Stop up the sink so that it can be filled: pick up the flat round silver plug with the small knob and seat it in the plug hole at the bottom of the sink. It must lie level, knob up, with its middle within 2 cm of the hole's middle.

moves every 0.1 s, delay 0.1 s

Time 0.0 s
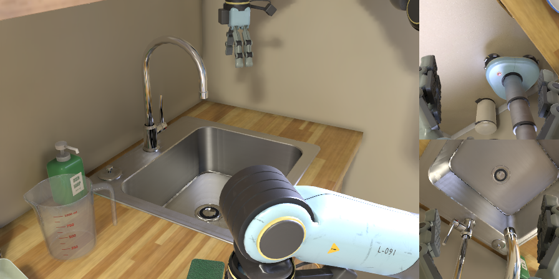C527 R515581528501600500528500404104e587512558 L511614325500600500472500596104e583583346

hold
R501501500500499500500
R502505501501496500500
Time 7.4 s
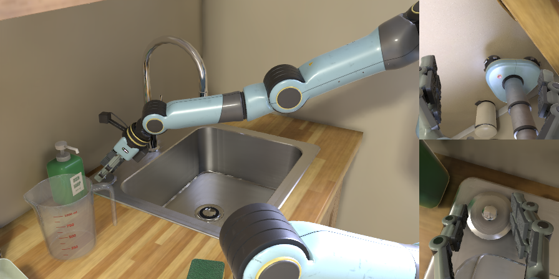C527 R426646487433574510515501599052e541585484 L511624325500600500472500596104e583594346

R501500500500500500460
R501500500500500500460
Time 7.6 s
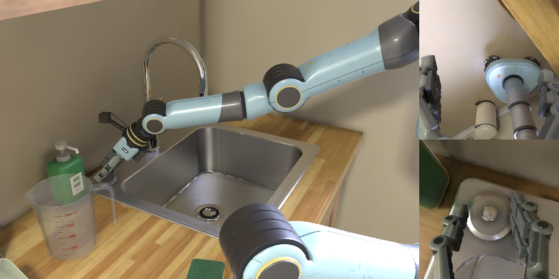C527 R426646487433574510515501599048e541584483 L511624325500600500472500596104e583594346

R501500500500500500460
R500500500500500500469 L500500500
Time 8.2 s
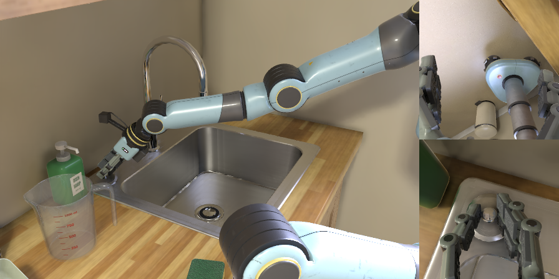C527 R426646487433574510515500599020e541584483 L511624325500600500472500596104e583594346

R501492500
R502482500
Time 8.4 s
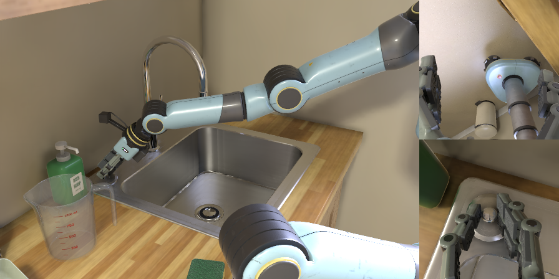C527 R426646487434574510515500599020e542585483 L511624325500600500472500596104e583594346

R504474500
R507475499
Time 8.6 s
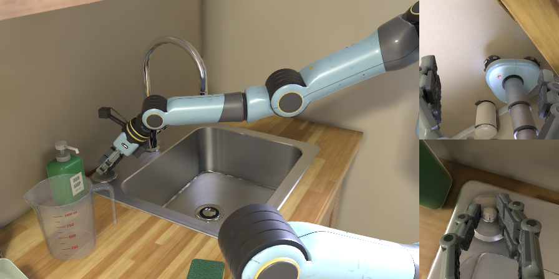C527 R427642487434574510515500599020e543588484 L511624325500600500472500596104e583594346

R505485499
R502494499
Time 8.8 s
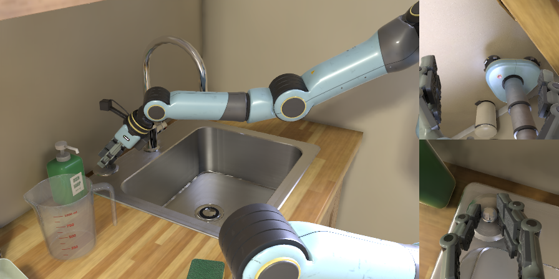C527 R428637487433574510515500599020e545591486 L511624325500600500472500596104e583594346

hold
hold
hold
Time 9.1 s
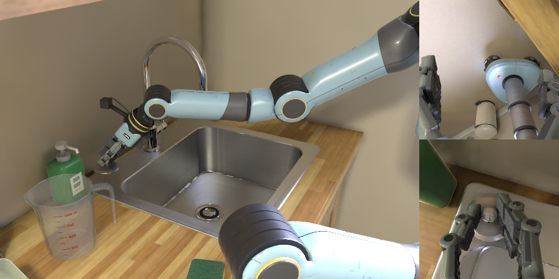C527 R428636487434574510515500599020e545592486 L511624325500600500472500596104e583594346

hold
R501499500
hold
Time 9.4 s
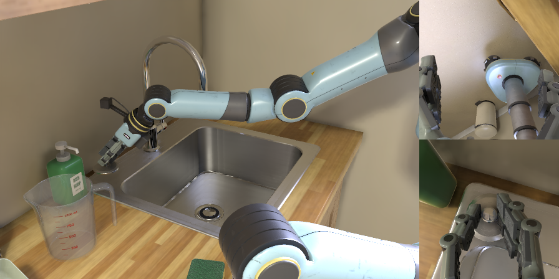C527 R428636487433574510515500599020e545592486 L511624325500600500472500596104e583594346

R501499500
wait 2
R515497498500499500500
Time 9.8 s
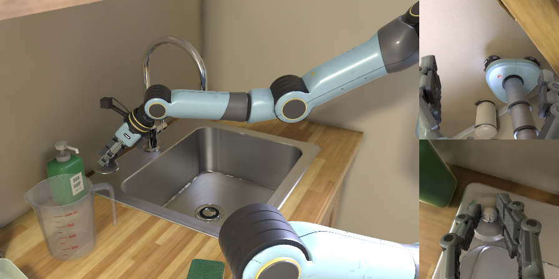C527 R428636487433574510515500599020e546592486 L511624325500600500472500596104e583594346

R532495496500497500500
R548498496500496500500
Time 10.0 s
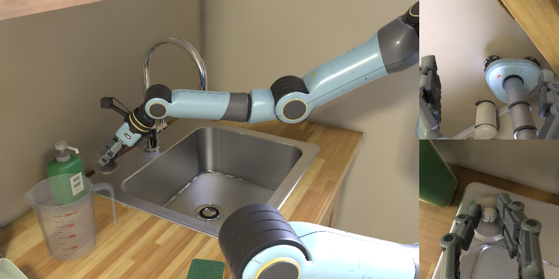C527 R430636487433574510515500599020e547595487 L511625325500600500472500596104e583594346

R555501498500496500500
R557510501500496500500
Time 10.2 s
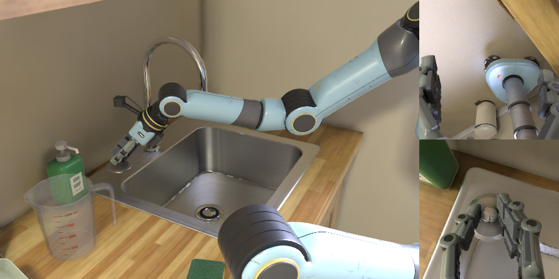C527 R439635486433574508512500599020e555605491 L511624325500600500472500596104e583594346

R555518505500496500500
R551527510500496499500
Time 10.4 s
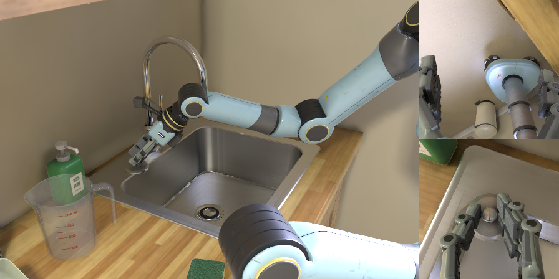C527 R451636487432573507510500600020e565613497 L511624325500600500472500596104e583594346

R548533514500497499500
R543539517499497499500
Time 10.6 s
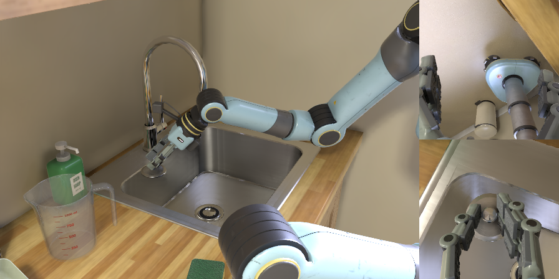C527 R462641489432573505507500600020e575618504 L511624325500600500472500596104e583594346

R539542518499497500500
R536543520500497500500
